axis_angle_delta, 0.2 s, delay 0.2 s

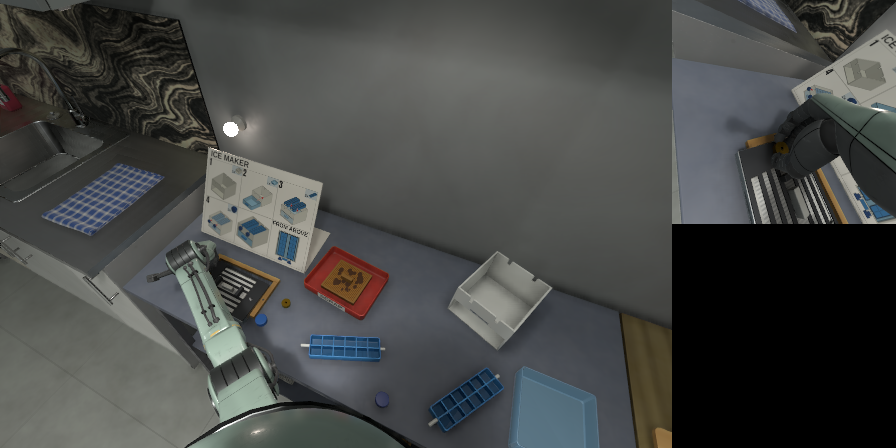R 769 183 43, 0 0 -100, 100 -4 0, 17, tips 21 37 148, 31 72 149, 7 73 149, -13 49 72. Base. Head -18 47. Camera 105 -24 881, 65 -21 -73, -31 -95 0

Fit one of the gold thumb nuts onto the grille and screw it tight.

position: 1.0 -0.9 0.0; rotation: -0.02 0.02 1.00 0.5; gripper: 0.2; thumb: 0.1 2.3 -0.8; index: -0.2 -1.1 -0.4; middle: 0.0 -0.9 -0.4; ring: 0.0 0.1 -0.3
base: 0.0 0.0 0.0
head: 0.1 0.0
